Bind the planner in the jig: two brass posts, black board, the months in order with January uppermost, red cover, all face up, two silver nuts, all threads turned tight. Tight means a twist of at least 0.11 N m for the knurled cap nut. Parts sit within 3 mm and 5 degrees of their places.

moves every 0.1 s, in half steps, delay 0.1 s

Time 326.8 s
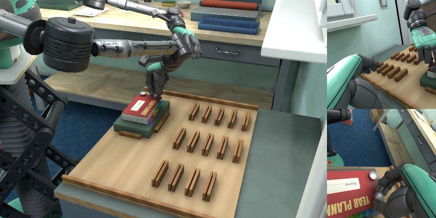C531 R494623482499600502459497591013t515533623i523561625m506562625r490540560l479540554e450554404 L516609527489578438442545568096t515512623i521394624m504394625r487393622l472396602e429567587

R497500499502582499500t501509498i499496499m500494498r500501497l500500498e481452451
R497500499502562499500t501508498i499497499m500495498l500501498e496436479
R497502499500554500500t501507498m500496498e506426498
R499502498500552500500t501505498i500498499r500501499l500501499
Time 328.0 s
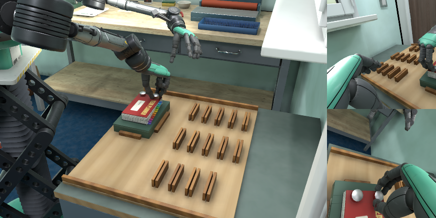C531 R493623482503600502580497560014t516533623i524562625m506563625r490543556l478542551e446540393 L516609527488578438442545568096t515512623i521394624m504394625r487393622l472396602e429567587

R501500502499604498500
R501500502499604498500e531534580
R501500502498606501500t501509498i499496499m500495499
R500498500498606501500t501507498i499497499e522536590
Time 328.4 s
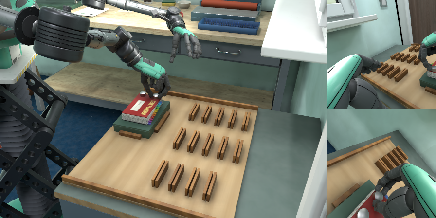C531 R493623483504600501599496489014t516533624i524562625m506562625r490543556l478542551e451548405 L516609527489578438442545568096t515512623i521394624m504394625r487393622l472396602e429567587

R500500500498600501500t501507498i500498499m500496499
R500500500498582501500t500505498i500499499m500497498
R500500500498560501500t500504499m500498499r500500501l500500501
R499498498498532501500i500499500
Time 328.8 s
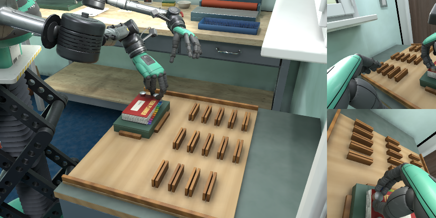C531 R494623483503600499568497427015t515532624i524562625m506562625r490543556l478542551e454556421 L516609527489578438442545568096t515512623i521394624m504394625r487393622l472396602e429567587

Rt501508498i499498500m500496499r500500501
Rt502510497i499496499m500494498
Rm500495498r500500499
Rt501509498l501500499
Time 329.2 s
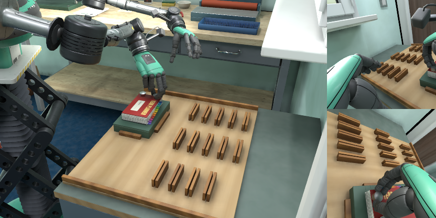C531 R494623483503600498557497418015t515532624i524562625m507562625r490543557l478542552e454558425 L516609527489578438442545568096t515512623i521394624m504394625r487393622l472396602e429567587

Rt501508498r500501499
Rt501507498i500497499
hold
Rt501506499i500498500
R502498499m499496499l500500501
Rt501507498i499498500r500500501
R499500498500502500500t501506499i499499500m500497499r500499501
R499500498t500503499m500499499
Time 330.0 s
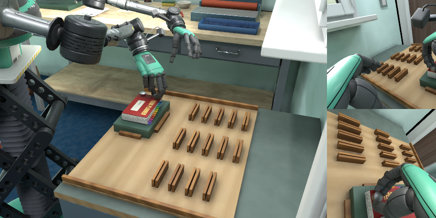C531 R494623483503600498557497418015t516531624i524562625m506562625r490543556l478542552e455558425 L516609527489578438442545568096t515512623i521394624m504394625r487393622l472396602e429567587

R500500500500500500500t500500501i501500500m501500500r500500499l500500499
Rt500499500i501501500m500501500r500501499
R499500498500498500500t500499500i500502500m500502500
R499498498500488500500t500498500i500503500m500503500e504488491
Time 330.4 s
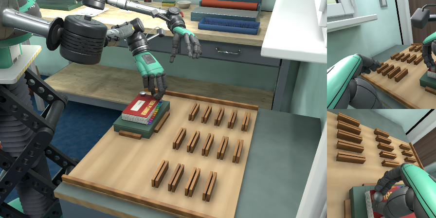C531 R494623483503600498557497418017t515530625i524562625m507563626r490543556l478542551e454558425 L516609527489578438442545568096t515512623i521394624m504394625r487393622l472396602e429567587

R500498500500468500500t500497500i500503500m500503500
R500498500500444500500
R499498498500420500500r500499502l500500501e493468433
R496498498500404500500m500501500r500497504l500500503
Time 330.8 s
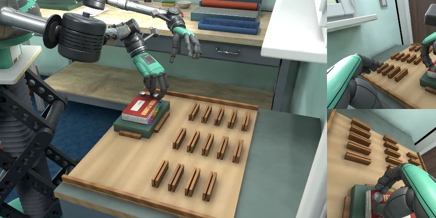C531 R494622483503600498575496434023t515527625i524566625m506566625r490543556l478542551e455555419 L516609527488578438442545568096t515512623i521394624m504394625r487393622l472396602e429567587

R496498498500398500500r500497504l501499503e478462410
R496500498501398502500i499501500r500499507l501498506
R499500498501398502500r500500505l501499503e469466420
R499500498501396502500l500500503
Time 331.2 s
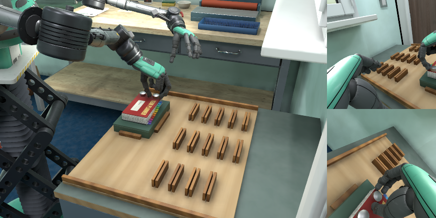C531 R493622482504600500600496501024t515527625i524566625m506567625r490540562l478540555e450547402 L516609527489578438442545568096t515512623i521394624m504394625r487393622l472396602e429567587

R499498498501396502500r500500502l500500502e476456451
R501498497503412501500
R502496499504438500500e501448502
R502498499503456501500l500499501
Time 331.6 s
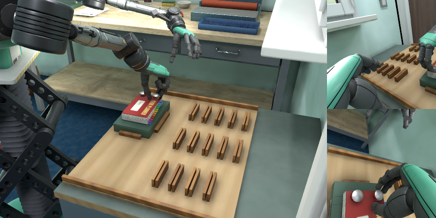C531 R493623482502600501573497568025t515527625i523567625m506567626r490540566l478540559e446539392 L516609527488578438442545568096t515512623i521394624m504394625r487393622l472396602e429567587

R502498499500462500500
R503498498500462500500l501499501e508468521
R504498500500460500500e501510502
R501500502500456500500e492562479
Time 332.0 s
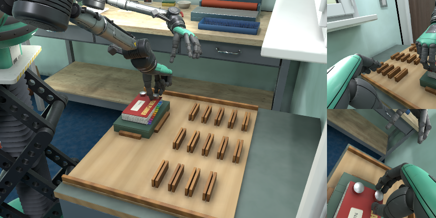C531 R493622482502600503549497587025t515527625i523567625m506567626r490540566l478539560e448529396 L516609527489578438442545568096t515512623i521394624m504394625r487393622l472396602e429567587

R497502499501450502500e491586478
R501500497500448500500e491582489
R502498499502442499500e498572508
R502498499500424500500
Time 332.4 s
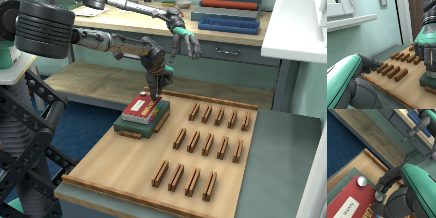C531 R494622482501600503516497599025t515527625i523567625m506567626r490540566l479539560e446544393 L516610527488578438442545568096t515512623i521394624m504394625r487393622l472396602e429567587

R500502500500406500500
R503498501500398500500
R503500501500396500500
R502500503500396500500e532504619
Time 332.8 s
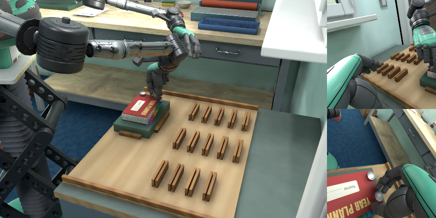C531 R494622481499600503453497588025t515527625i523567625m506567626r490540566l479539560e451554405 L516609527489578438442545568096t515512623i521394624m504394625r487393622l472396602e429567587

R501502502498402501500
R501500502497424499500
R501500502497448499500
R502500499498472497500
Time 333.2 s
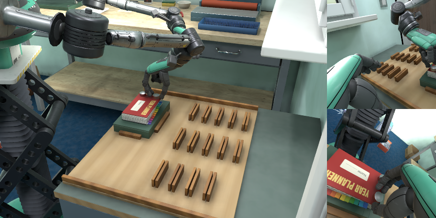C531 R494623482496600503408495538025t515527625i523567625m506567626r490540566l479539560e456555428 L516609527488578438442545568096t515512623i521394624m504394625r487393622l472396602e429567587

R501502497498490497500
R501500497
hold
hold
